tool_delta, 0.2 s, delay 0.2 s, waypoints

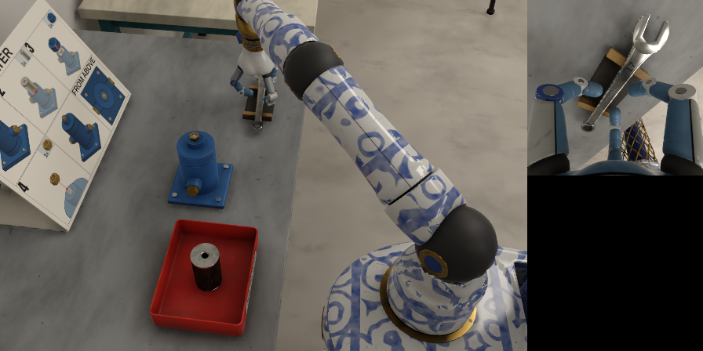R -6 833 968, 8 100 1, 100 -8 -6, 40, tips 0 -28 133, 24 14 133, -24 14 133. Base. Camera 861, 0 76 65, 100 0 0

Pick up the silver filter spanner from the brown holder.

R499499511500500500499i500500500m500500500 B500500500
